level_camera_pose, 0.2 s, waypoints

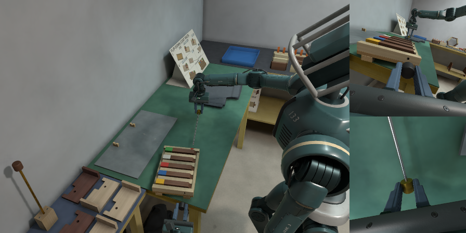R 110 938 1279, 1 100 0, -98 1 17, 24. L -4 947 643, 16 0 99, 99 -3 -16, 25. Base. Camera 989, -2 60 80, 100 3 0
R527734570501600500402501517024 L499737411516500599599497484025 B500500500

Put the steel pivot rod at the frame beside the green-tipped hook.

R527735568501600499402501517000 L499737413516501599587453486001
